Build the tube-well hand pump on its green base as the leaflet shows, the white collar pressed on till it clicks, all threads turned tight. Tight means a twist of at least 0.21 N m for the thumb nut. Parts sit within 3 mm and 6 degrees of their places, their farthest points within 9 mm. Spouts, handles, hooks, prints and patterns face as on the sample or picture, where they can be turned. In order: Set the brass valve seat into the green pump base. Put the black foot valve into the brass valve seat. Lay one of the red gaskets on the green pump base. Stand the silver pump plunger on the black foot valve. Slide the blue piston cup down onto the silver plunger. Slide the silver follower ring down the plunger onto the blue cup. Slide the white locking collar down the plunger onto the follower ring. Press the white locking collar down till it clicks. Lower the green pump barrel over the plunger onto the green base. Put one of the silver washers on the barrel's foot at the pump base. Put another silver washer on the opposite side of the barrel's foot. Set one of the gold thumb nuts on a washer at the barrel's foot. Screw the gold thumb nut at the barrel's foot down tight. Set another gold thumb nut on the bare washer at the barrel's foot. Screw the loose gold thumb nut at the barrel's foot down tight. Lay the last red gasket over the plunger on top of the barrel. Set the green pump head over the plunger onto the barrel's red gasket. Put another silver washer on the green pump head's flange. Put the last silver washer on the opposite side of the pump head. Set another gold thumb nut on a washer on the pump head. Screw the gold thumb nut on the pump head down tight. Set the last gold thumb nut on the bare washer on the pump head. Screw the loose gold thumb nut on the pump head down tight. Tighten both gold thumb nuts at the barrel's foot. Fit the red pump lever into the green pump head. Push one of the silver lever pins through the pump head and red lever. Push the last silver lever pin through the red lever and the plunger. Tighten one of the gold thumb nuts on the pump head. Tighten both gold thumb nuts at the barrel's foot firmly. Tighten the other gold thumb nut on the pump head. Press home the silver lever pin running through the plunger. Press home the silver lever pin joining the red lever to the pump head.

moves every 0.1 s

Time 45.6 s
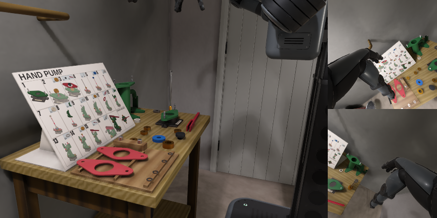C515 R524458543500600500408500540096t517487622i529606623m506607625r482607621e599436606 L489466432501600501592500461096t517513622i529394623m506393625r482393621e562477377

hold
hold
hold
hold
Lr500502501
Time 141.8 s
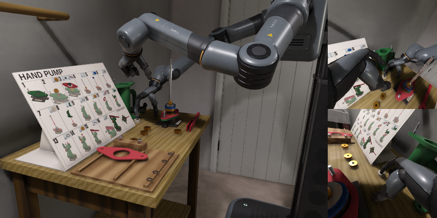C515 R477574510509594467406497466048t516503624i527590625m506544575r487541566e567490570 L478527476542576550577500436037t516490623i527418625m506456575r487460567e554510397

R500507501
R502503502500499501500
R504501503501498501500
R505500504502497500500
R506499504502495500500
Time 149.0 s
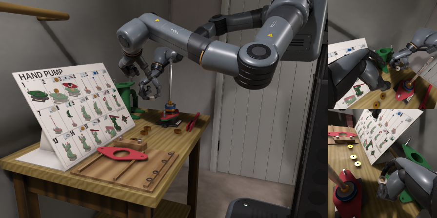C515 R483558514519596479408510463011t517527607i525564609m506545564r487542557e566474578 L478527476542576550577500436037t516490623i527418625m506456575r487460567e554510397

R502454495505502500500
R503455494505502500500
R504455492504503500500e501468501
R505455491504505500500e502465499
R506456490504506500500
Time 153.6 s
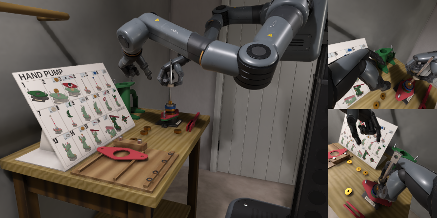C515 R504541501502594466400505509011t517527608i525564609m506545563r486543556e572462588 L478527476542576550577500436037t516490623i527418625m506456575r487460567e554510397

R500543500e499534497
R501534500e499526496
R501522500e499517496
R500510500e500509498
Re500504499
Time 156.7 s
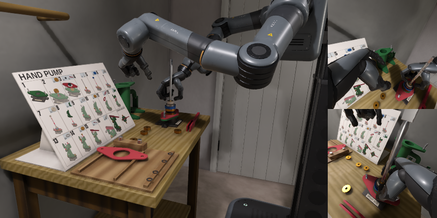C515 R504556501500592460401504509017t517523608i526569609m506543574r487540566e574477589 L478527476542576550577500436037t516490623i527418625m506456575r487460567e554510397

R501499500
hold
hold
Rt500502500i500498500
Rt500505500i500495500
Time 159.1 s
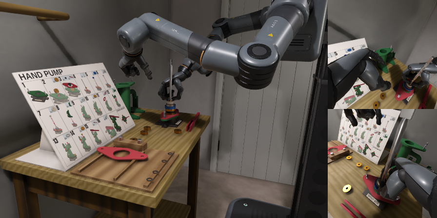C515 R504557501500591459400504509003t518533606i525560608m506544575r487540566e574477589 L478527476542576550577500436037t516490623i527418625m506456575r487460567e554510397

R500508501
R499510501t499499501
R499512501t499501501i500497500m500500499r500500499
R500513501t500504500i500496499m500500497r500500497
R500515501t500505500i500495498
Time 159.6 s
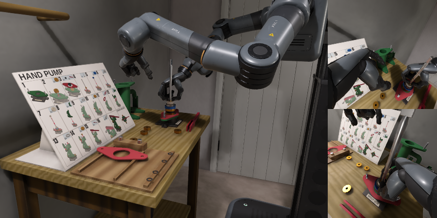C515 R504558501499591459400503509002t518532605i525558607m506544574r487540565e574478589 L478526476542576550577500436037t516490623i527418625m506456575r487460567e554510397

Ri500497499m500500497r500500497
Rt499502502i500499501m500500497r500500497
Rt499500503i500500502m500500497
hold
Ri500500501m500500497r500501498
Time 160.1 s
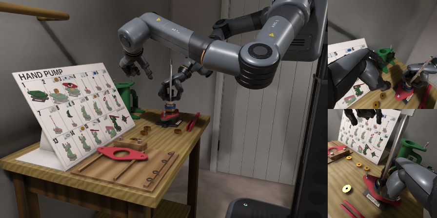C515 R504558501499591459400503509000t519534604i525557606m506544569r487540561e574479589 L478526476542576550577500436037t516490623i527418625m506456575r487460567e554510397

hold
hold
R500516502
R500518502
R500519502
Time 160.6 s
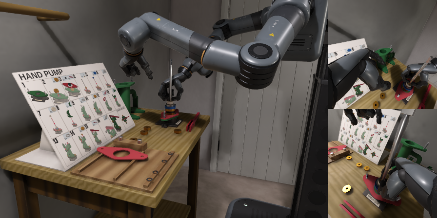C515 R504558501499591459400503508000t519534604i525558606m506544567r487541560e574479589 L478526476542576550577500436037t516490623i527418625m506456575r487460567e554510397

R500521502
hold
hold
hold
R500522502
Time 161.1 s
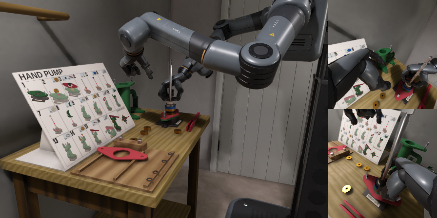C515 R504558501499591459400502508000t520534603i525558605m506544567r487541560e574479589 L479526476542576550577500436037t516490623i527418625m506456575r487460567e554510397

R500523502501500498500
R501524502
R501525502
hold
hold
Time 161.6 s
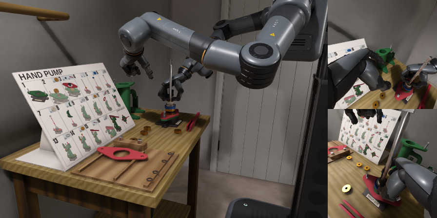C515 R504558501499591459400502508001t520534603i525558605m506544567r487541560e574480588 L479526476541576550577500436037t516490623i527418625m506456575r487460567e554510397

hold
R500520502
R500516502
R500512502
R501507501e500499500
R501504501e499498499
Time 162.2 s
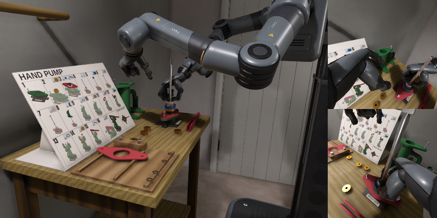C515 R504558501500591459400503508001t520534604i525558606m506544567r487541560e574478589 L478526476542576550577500436037t516490623i527418625m506456575r487460567e554510397

R500500501t498501502m500500501r500500501e500496501
R500496501
R500494500t499502501i500497500
R500494500i500498500m500501499r500500499
Rt500501500r500500499
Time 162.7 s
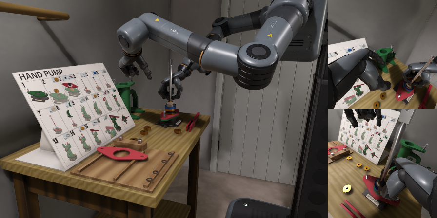C515 R504556501500591459400504508000t518535607i525557608m506544568r487541560e573476589 L478527476542576550577500436037t516490623i527418625m506456575r487460567e554510397

Rt500502500m500500501r500500501
Rt500501500i500499500
Rr500500501
Rt500500499m500500499r500500499
Rt500499500i500501500
Rt500498500
Rt500498500i500503500
Rt500497500i500503500
Rt500494500i501506500m500500502r500500502
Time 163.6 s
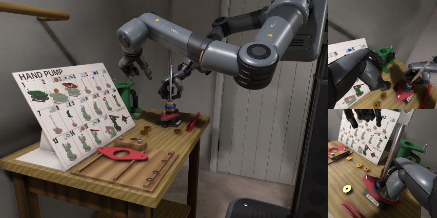C515 R504556501500591459400504508004t517532607i525561609m506544567r487541560e574476589 L478527476542576550577500436037t516490623i527418625m506456575r487460567e554510397

Rt500489501i501511500m500500504r500499504
Rt500488500i501512500m500500506r500499505
Rt500491500i501509500m500500505r500499504
Rr500500503
Rm500500502
R500499501
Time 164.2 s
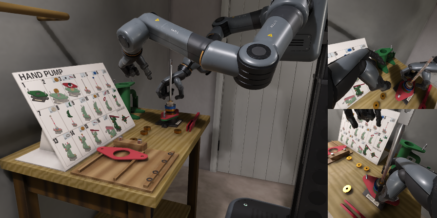C515 R504556501500591459400504508023t517519607i526574609m506544574r487540566e574476589 L478527476542576550577500436037t516490623i527418625m506456575r487460567e554510397

R500495510
R500491521
R500489527
R500489525
R500493515e506489508
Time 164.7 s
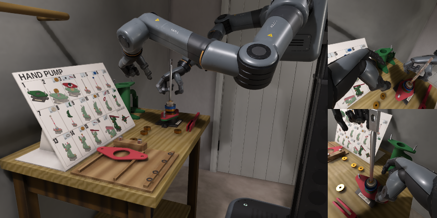C515 R504551511500591459400504509023t517519607i526574609m506544575r487540566e578471596 L478527476542576550577500436037t516490623i527418625m506456575r487460567e554510397

Re500494501
hold
R500500500
hold
hold
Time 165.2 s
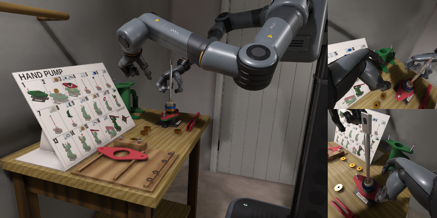C515 R504551513500591459400504509023t517519607i526574609m506544575r487540566e578469596 L478527476542576550577500436037t516490623i527418625m506456575r487460567e554510396

hold
hold
hold
Lt500502501i500496501m500500505
Lt500509501i501488501m500495523
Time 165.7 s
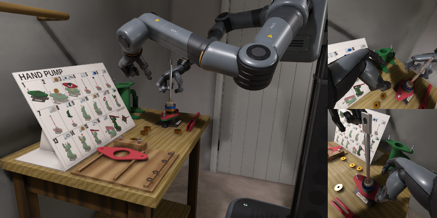C515 R504551513500591459400504508023t517519607i526574609m506544575r487540566e578469596 L478527476542576550577500436038t516491624i527417625m506456575r487460567e554510396

Lt500517500i501484500m500471543
Lt501519498i502481497m500446543
Lt501514497m500447526
Lm500462507
Lm500482500
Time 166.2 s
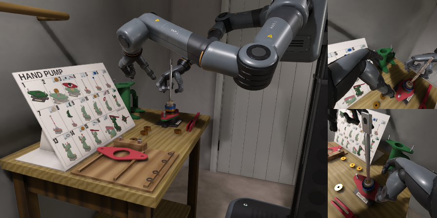C515 R504551513500591459400504508023t517519607i526574609m506544575r487540566e578469596 L478527476542576550577500436096t517511622i529395623m506401625r487460567e554510396

Li500499500
hold
hold
L493500512496498502500t500493502i499508502m500503500e493492506
L486500525492496504500m500505500
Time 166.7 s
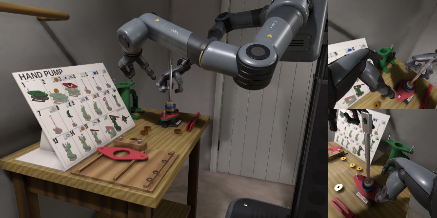C515 R504551512500591459400504508023t517519607i526574609m506544575r487540566e578469596 L477527478541577548577499436096t517512622i529395624m506393624r487460567e553509397

L481498536490495506500m500505500
L479497541489494507500i500502500m500505500
L477494543488494508500t500495501m500501500
L477494544488494508500t500492501i500502500m500502500r500500497
L478495544488493508500t499500500i500499500m500502500r500500501
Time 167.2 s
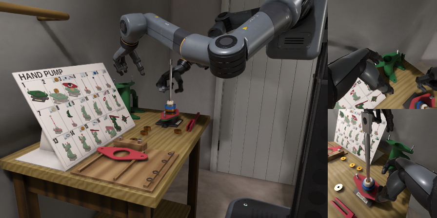C515 R504551513500591459400504508023t517519607i526574609m506544575r487540566e578469596 L466526496529589536582496443087t517504624i528402625m506399624r487460567e538505410

L478498544488493509500i500499500r500500501
L479505543488493509500
L480512540488494508500t500502500
L485520531490494507500
L491524520492495506500
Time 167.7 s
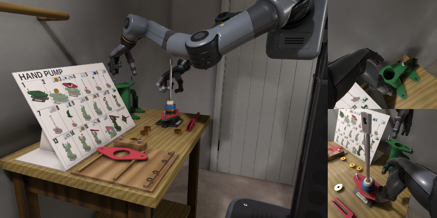C515 R504551513500591459400504509023t517519607i526574609m506544575r487540566e578469596 L454530518511598516589497455088t516506624i528401625m506401624r487460567e527502431

L496518509495497504500
L499506503
hold
hold
hold
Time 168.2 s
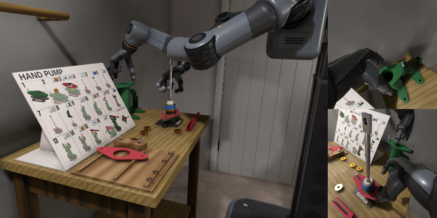C515 R504551513500591459400504508023t517519607i526574609m506544575r487540566e578469596 L453535521507599512591498457088t517505624i528401625m506401624r487460567e527503435

hold
L500511499
L500522499
L501524500
L500519500
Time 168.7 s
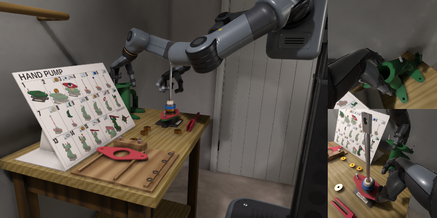C515 R504551513500591459400504508023t517519607i526574609m506544575r487540566e578469596 L453542521508599512590498457088t517505624i528401625m506401624r487460567e529505435

L500511500
hold
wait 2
Lt500496500i500504500m500505500
hold
Li500504499m500505500
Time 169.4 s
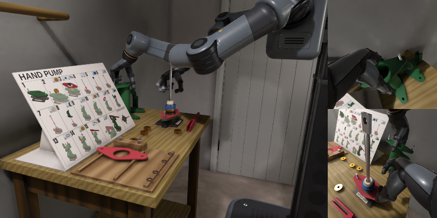C515 R504551513500591459400504508023t517519607i526574609m506544575r487540566e578469596 L453545521508599512591498458081t517502624i528404625m506405624r487460567e529506435

Lt500498499i500504499m500505500
Lt500497499i500505500m500505500
Li499507500m500505500
Lt500495500i499507500m500505500
Lt500494500i499506500m500505500
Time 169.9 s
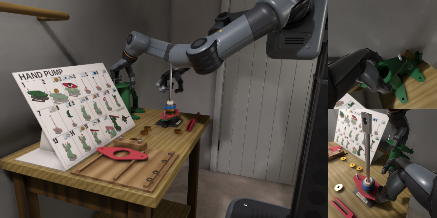C515 R504551513500591459400504508023t517519607i526574609m506544575r487540566e578469596 L453545521507599512591498458071t517499623i527412624m506411624r487460567e529506435

Lt500494500i500501500m500505500
Lt500499500m500505500
Lm500505500
Lt500498500m500500501
Lt501480499i499510500m500507499r500500498
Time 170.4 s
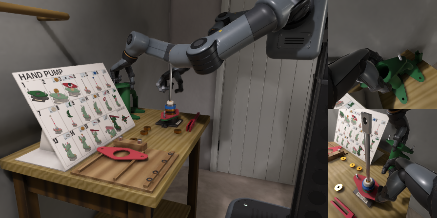C515 R504551513500591459400504508023t517519607i526574609m506544575r487540566e578469596 L453545521508599512591498458065t517496623i527413624m506417625r487460567e529506435

Lt502462495i499519499m500515497r500500497
Lt504450488i498525497m500522493
Li498525497r500500497
Lt504452486i498527496m500523493r500500497
Lr500500497
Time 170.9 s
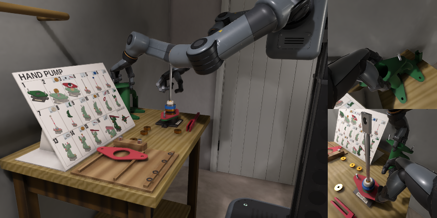C515 R504551513500591459400504508023t517519607i526574609m506544575r487540566e578469596 L453545521508599512591498458058t516491623i527415624m506419624r487460563e529506435

Lr500500497
hold
Lr500500497
R501499502497501501500 L500493500
R501499507491502502500 L500483500
R503498511486503503500 L503473499t506452487r500499498
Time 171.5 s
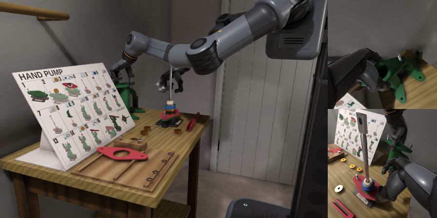C515 R504551513499590457400504509023t517519607i526574609m506544575r487540566e581472598 L453545520508599512591498458058t515491623i527415624m506419624r487460558e529506435

R505497514484504504500 L509464495501502501500
R507495514483504505500 L518455490501505501500
R508495513482504505500 L524451485500508500500t507452487r500498499
R508494511482504505500 L525450483500510500500
R508494510482504505500 L524452484500512500500e499485477
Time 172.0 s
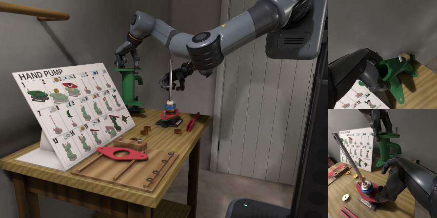C515 R506549519490573432401500515023t517519607i526574609m506544575r487540566e600490607 L460527516508599511587499450058t515492623i527415625m506419624r486458556e529502425

R508493509482504505500 L522450486500515500500e497482480
R509492508482505505500 L521449487500516499500e496480484
R510492507482505505500 L521449488501517499500e496481488
R510492507482504505500 L520450488501518500500e496482491
R509492506482504505500 L519454489500518500500e495483495
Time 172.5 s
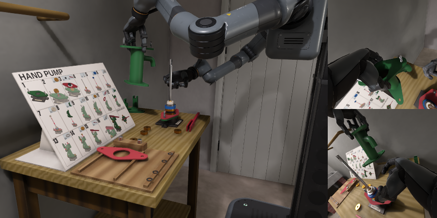C515 R510544523478543413403498523023t517519607i526574609m506544575r487540566e621510603 L472502508511599508567499426058t516492623i527415625m506419624r486457556e527493417

R508492505482504505500 L517457491500518500500t508452487m500522494e495483497
R509492505482504505500 L517459492500518499500e495485499
R509492506482505505500 L517460492500518499500e494484501
R508493507483504504500 L518462492500518499500e495486501
R507494506485504504500 L518464493501517499500e494486504
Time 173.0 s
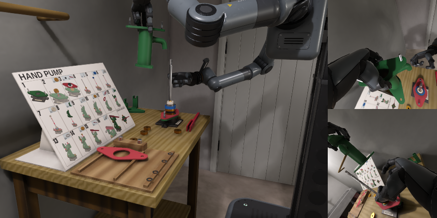C515 R514540526469512406405499531023t517519607i526574609m506544575r487540566e635524591 L481483503513599504539498408058t518492623i527415625m506420624r486457556e524485417

R506495504489503503500 L518466494501517499500e495488505
L519469495500518500500e495489506
L520472495500518500500e495489506
L521476496500518499500e496489504
L522480497500517499500t504452486e498487499
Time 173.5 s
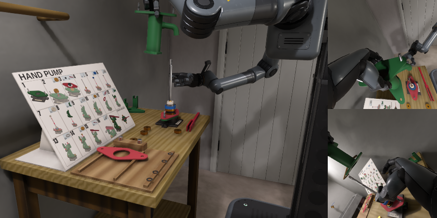C515 R515538527467502406406500533023t517519607i526574609m506544575r487540566e639528587 L491470500514599500507499400058t518492623i527415625m506420624r486457556e522479420

L524485498500517500500e500486494
L524493499500517500500e501487492
L523499500500517499500e501493495
L521504501499517499500
L517507502499516499500e500502501
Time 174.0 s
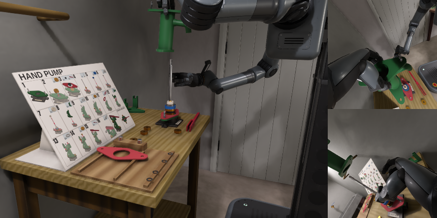C515 R515538527467502406406500533023t517519607i526574609m506544575r487540566e639527587 L501469500513599496479499402058t517492623i527415625m506419624r486457556e522475418

L512506502500511499500e501499497
L507500501500505499500
L503495500
hold
hold
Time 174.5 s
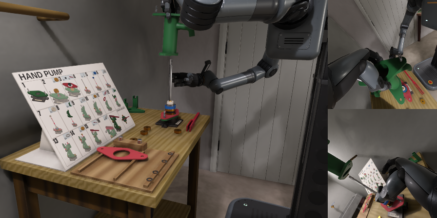C515 R515538527467502406406500533023t517519607i526574609m506544575r487540566e639527587 L505472500513599494466499406058t517492623i527415625m506419624r486457556e522475417

hold
hold
hold
R502499500 L503494499
R503499500
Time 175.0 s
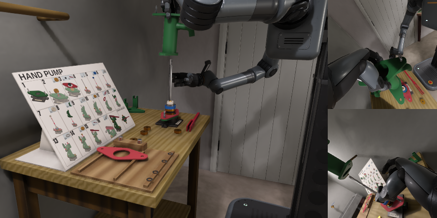C515 R515538527467502406406500533023t517519607i526574609m506544575r487540566e639527587 L505472500513599494466499406058t517492623i527415625m506419624r486457556e522475417

hold
hold
hold
L501497500500499498500
L501500500499498496500
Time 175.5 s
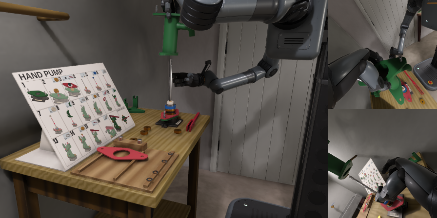C515 R515538527467502406406500533023t517519607i526574609m506544575r487540566e639527587 L506472500514599494466499406058t517492623i527415625m506419624r486457556e522475417

L501505499499498496500
L501511499499498496500
L501521499499499497500
L502530500
L502535500
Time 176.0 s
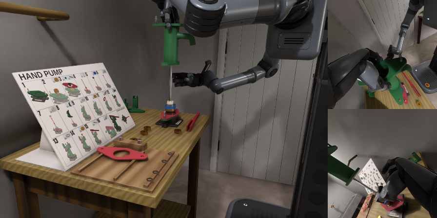C515 R515538527467502406406500533023t517519607i526574609m506544575r487540566e639527587 L506483500520598493469499405058t516492623i527415625m506419624r486457556e524480415

L501535500
L501535500
L502535500
R501499500 L502534500
L501532500
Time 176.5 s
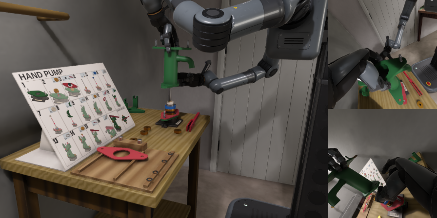C515 R515538527467502406406500533023t517519607i526574609m506544575r487540566e639527587 L506505500520598493469499405058t516492623i527415625m506419624r486457556e529490411

L501525500
L502518500
L502511500
L501507500
L501504500
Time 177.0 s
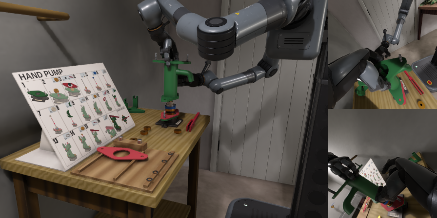C515 R515538527467502406406500533023t517519607i526574609m506544575r487540566e639527587 L506517499520598493469499405058t516492623i527415625m506419624r486457556e532494409

L501502500
hold
hold
hold
hold
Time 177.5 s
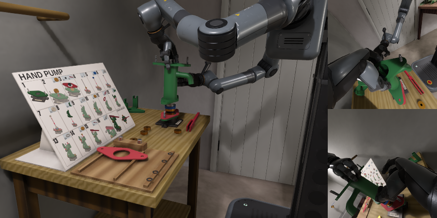C515 R515538527467502406406500533023t517519607i526574609m506544575r487540566e639527587 L506519499520598493469499405058t516492623i527415625m506419624r486457556e533495409

hold
Rt500499501i500502502m500500501
Rt500495508i500508510m500501512r500499505 Lt507452487m500521495
Rt499484514i501520515m500510531r500501525
Rt500474514i502525513m500538546r499527550
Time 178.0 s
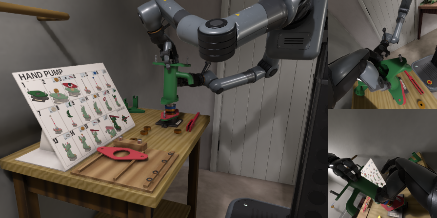C515 R515538527467502406406500533029t517516612i527579615m506543581r487540569e639527587 L506519499520598493469499405058t517492623i527414625m506419624r486457556e533495409

Rt500475507i502520505m500560537r496554550
Rm500546520r495564529
Rt500492498i500505498m500527502
Rm500512499
Rr499507498
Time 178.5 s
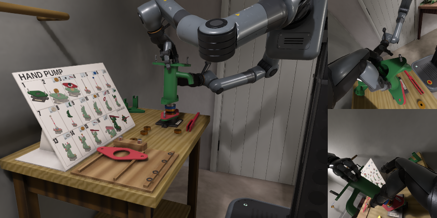C515 R515538527467502406406500533096t517488622i529601625m506602625r482604622e639527587 L506519499520598493469499405058t517492623i527414625m506419624r486457556e533495409

hold
R500499497t500510502i500498500m500495500r500498499
R497497487t500512502i499492500m500488500r501491500
R494496478500500501500i499490500r501488500
R493496474500501501500t500506500m500495500r501489500 L501495500
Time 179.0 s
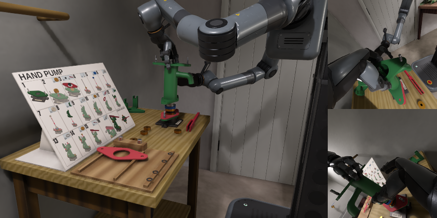C515 R514538523467502406406500533084t517496624i528596626m506598625r483601621e637529584 L506519500520598493469499405058t517492623i527414625m506419624r486457556e533495409

R493497474500501501500t500504500i500500499m500495500r500495500
R493497474t500502500m500499500r500497500
R492497475500501501500t500506501i500498500m500496500
R493497476t500501500i500501500m500500499
R493499478t500504500i500499500m500499500
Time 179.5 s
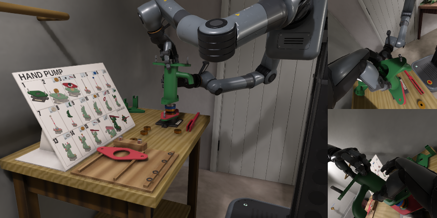C515 R509537508465501406406498535072t517504624i528591625m506592625r483592621e632535573 L506519500520598493469499405058t517492623i527414625m506419624r486457556e533495409

R494498479t500498500
R494499481t500498500
R495499483m500499500
R496499483
R496499484
